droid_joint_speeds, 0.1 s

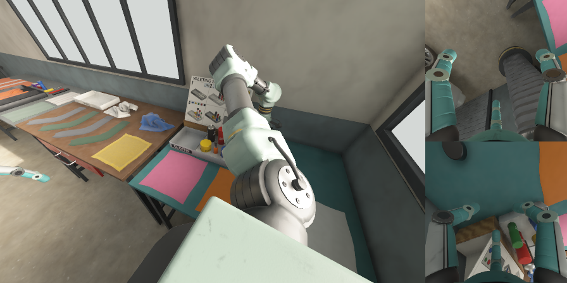R joints 117 45 106 87 48 67 -1, 153 -716 168, 0 0 -100, 77 64 0, 67, tips 0 -42 147, 36 21 146, -36 21 147. L joints 106 14 -92 75 -115 118 -68, 550 46 347, 0 0 -100, 0 -100 0, 142, tips 0 82 147, 71 -41 147, -71 -41 147. Torso joints 442. Base. Head -60 42. Camera 68 -75 664, 37 -64 -67, -87 -50 0

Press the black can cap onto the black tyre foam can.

[0.06, 0.49, -0.01, -0.28, -0.03, -0.09, -0.39, 0.52, 0.000, 0.000, 0.000, 0.000, 0.000, 0.000, 0.000, 0.000, 0.000, 0.00, 0.00, 0.00, 0.00, 0.00, 0.00, -0.01, 0.00, 0.000, 0.000, 0.000, 0.000, 0.000, 0.000, 0.000, 0.000, 0.000, -0.001, 0.000, 0.000, 0.00, 0.00, 0.00]
